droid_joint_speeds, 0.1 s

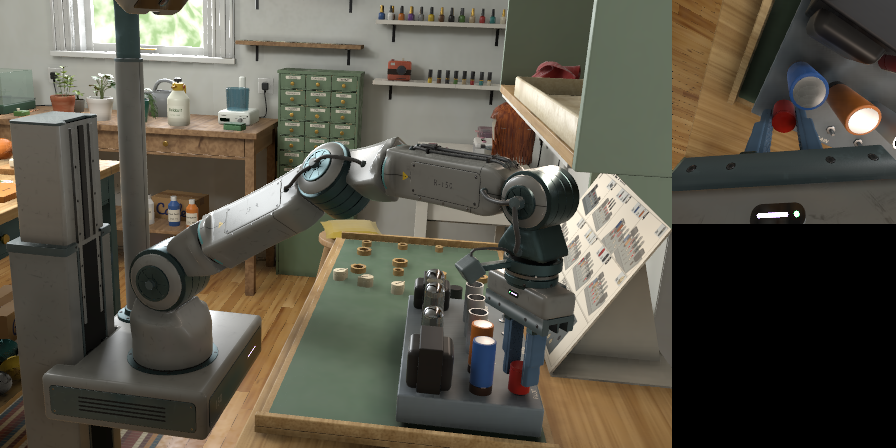R joints 9 53 -48 45 37 92 105, 650 -290 84, 1 0 -100, -56 83 0, 26. Torso joints 363. Base. Camera 545 -1118 496, -16 95 -28, 98 17 4

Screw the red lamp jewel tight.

[-0.02, 0.13, -0.27, -0.15, 0.20, 0.18, 2.18, 0.80, 0.000, 0.000, 0.000, 0.00]
